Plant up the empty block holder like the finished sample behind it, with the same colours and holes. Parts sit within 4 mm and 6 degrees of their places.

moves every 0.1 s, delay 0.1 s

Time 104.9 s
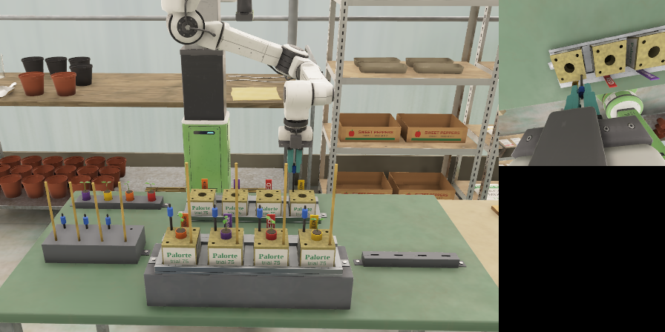C524 R533651575500600500400500504012e536586658

R500505500
R500506500
R500506500
R500505500
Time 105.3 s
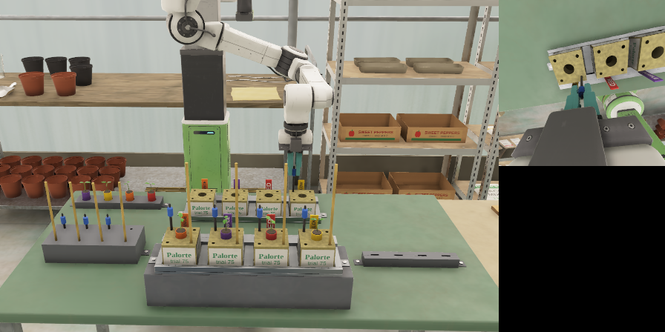C524 R533653575500600500400500504012e536587658

R500505500
R500506500
R500506500
R500505500
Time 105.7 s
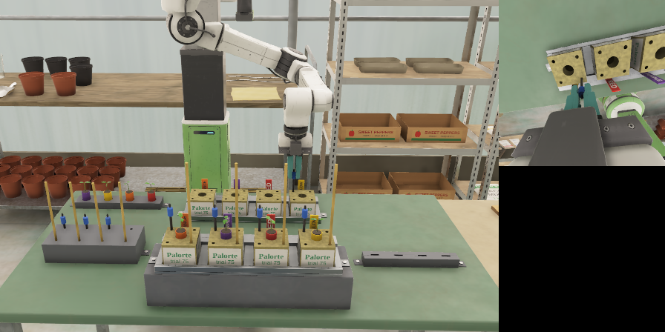C524 R533656575500600500400500503012e535588658

R499505500
R499504500
hold
hold
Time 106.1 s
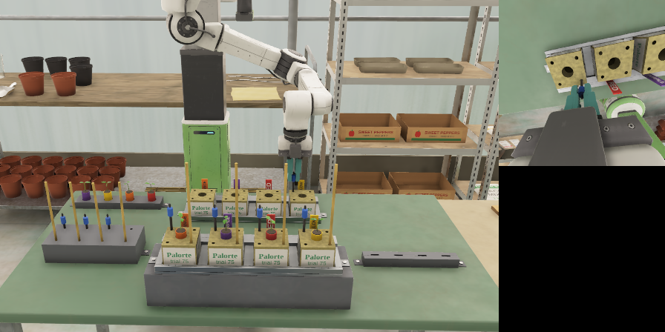C524 R533658575500600500400500503012e535590658

R500500500501500500514
hold
hold
R500500501
hold
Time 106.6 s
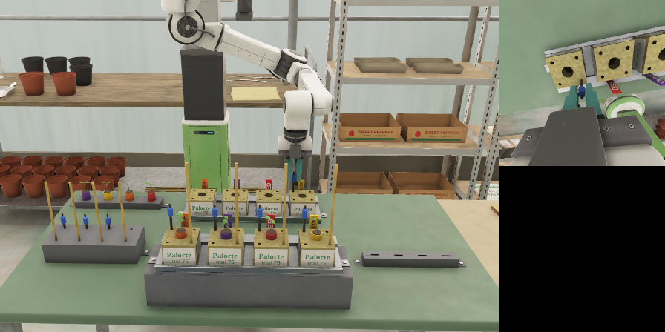C524 R533658575500600500400500503021e535590657

hold
R500498500
R500487500
R500475500
